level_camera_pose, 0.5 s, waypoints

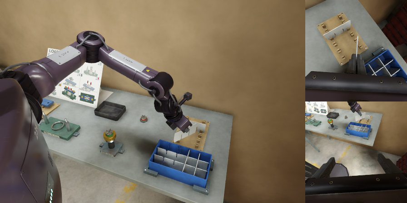R 111 418 48, -4 57 82, 100 0 5, 110. L 142 598 635, 46 85 27, 51 0 -86, 1. Base. Camera 735, 0 58 81, 100 0 0
R528605262496557582600500505110 L536649409546585527551500414001 B500500500

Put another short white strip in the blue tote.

L525651389523584549590500457000
